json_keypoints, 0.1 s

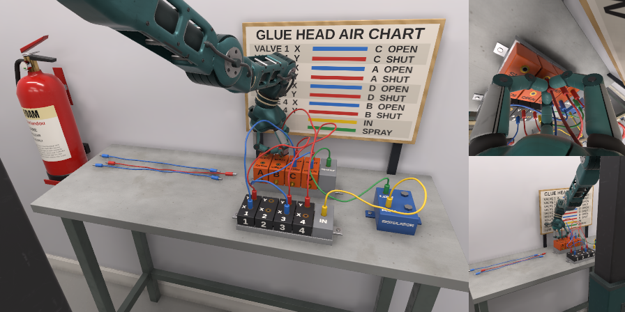R 596 -129 91, 8 -30 -95, 23 -92 31, 7, tips 0 -8 133, 12 7 137, -12 7 137. Base. Camera -189 -326 534, 80 35 -48, 37 -93 -5
{"arm": {"points": [586.3, -93.5, 205.4, 593.3, -117.0, 87.2, 599.4, -141.7, 95.5], "thumb": [0.0, -7.6, 132.6], "index": [11.6, 6.7, 136.5], "middle": [-12.2, 7.0, 136.8]}, "base": [0.0, 0.0, 0.000]}

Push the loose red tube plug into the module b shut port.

{"arm": {"points": [585.7, -94.4, 202.5, 593.1, -120.6, 85.2, 597.7, -139.1, 91.3], "thumb": [0.0, -6.8, 132.5], "index": [-0.5, 1.6, 128.3], "middle": [0.0, 1.0, 128.5]}}
